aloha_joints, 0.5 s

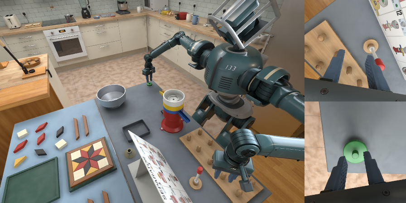R joints 80 108 -106 98 90 -64 -115, 235 -597 48, 0 0 -100, 97 26 0, 30. L joints 98 72 -94 108 -87 92 -100, 420 360 203, 1 -1 -100, 71 -71 1, 38. Torso joints 364. Base. Camera 751 469 779, -35 -69 -64, -88 48 -4
[1.711, 1.265, -1.636, 1.882, -1.511, 1.609, -1.739, 0.34, 1.388, 1.883, -1.848, 1.711, 1.566, -1.116, -2.009, 0.27, 0.364, 0.000, 0.000, 0.000]

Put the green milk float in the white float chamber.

[1.711, 1.264, -1.636, 1.882, -1.511, 1.609, -1.738, 0.34, 1.367, 1.853, -1.897, 1.689, 1.563, -1.041, -2.001, 0.08, 0.364, 0.000, 0.000, 0.000]
